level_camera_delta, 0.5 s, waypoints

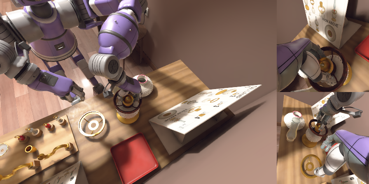R -225 439 238, 0 100 0, 99 0 -10, 60, tips 15 9 124, 24 84 125, 7 84 125, -10 40 66. L -11 504 267, -17 98 -4, -96 -18 -24, 42, tips 15 -17 124, 24 -75 125, 6 -75 125, -11 -43 56. Camera 672, 6 85 52, 100 -7 0

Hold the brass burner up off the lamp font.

R500500500500502499501t500499500i500500500m500500500r500500500 L499496500500392500486t502480496i499511498m500510497r500500500
